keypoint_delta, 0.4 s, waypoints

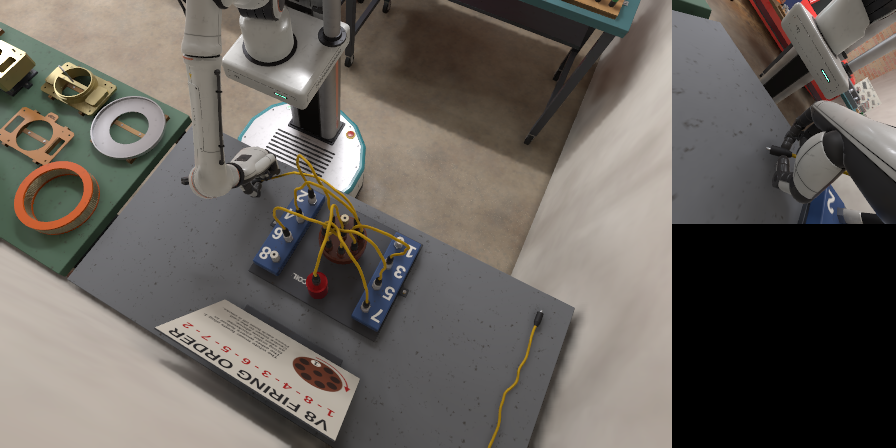R -229 1110 572, 22 97 -6, 24 0 97, 0, tips 24 50 154, 27 80 156, 9 62 92, -14 58 82, -31 58 74. Base. Camera 1129, -1 93 37, 100 1 0

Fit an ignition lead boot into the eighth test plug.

R489433487523493485526493493t503515493i502487493m500502498r499502498l500501498 B500500500
